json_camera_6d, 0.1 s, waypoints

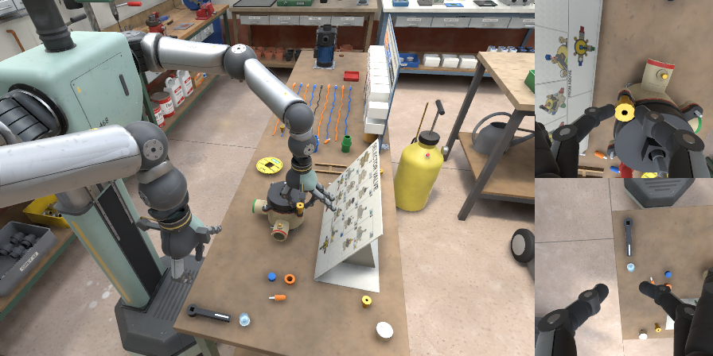R -161 191 657, 6 75 66, 22 -65 73, 36, tips 0 -28 145, 23 99 133, 0 26 147, -23 101 131. L 106 83 965, 5 76 65, -99 -4 13, 21, tips 0 21 144, 23 -102 130, 0 -17 146, -23 -99 132. Base. Camera 857, -5 -76 -65
{"right": {"position": [-0.161, 0.191, 0.657], "rotation": [-0.975, -0.102, 0.199, 0.217, -0.651, 0.728], "gripper": 0.036, "thumb": [0.000, -0.028, 0.145], "index": [0.023, 0.099, 0.133], "middle": [0.000, 0.026, 0.147], "ring": [-0.023, 0.101, 0.131]}, "left": {"position": [0.106, 0.083, 0.965], "rotation": [-0.122, 0.651, -0.750, -0.991, -0.040, 0.126], "gripper": 0.021, "thumb": [0.000, 0.021, 0.144], "index": [0.023, -0.102, 0.130], "middle": [0.000, -0.017, 0.146], "ring": [-0.023, -0.099, 0.132]}, "base": [0.000, 0.000, 0.000]}

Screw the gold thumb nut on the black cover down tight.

{"right": {"position": [-0.160, 0.190, 0.657], "rotation": [-0.975, -0.102, 0.199, 0.217, -0.650, 0.728], "gripper": 0.036, "thumb": [0.000, -0.028, 0.145], "index": [0.023, 0.103, 0.129], "middle": [0.000, 0.027, 0.147], "ring": [-0.023, 0.103, 0.129]}, "left": {"position": [0.106, 0.083, 0.965], "rotation": [-0.385, 0.615, -0.688, -0.921, -0.216, 0.323], "gripper": 0.004, "thumb": [0.000, 0.005, 0.138], "index": [0.023, -0.096, 0.134], "middle": [0.000, 0.009, 0.134], "ring": [-0.023, -0.097, 0.135]}, "base": [0.000, 0.000, 0.000]}
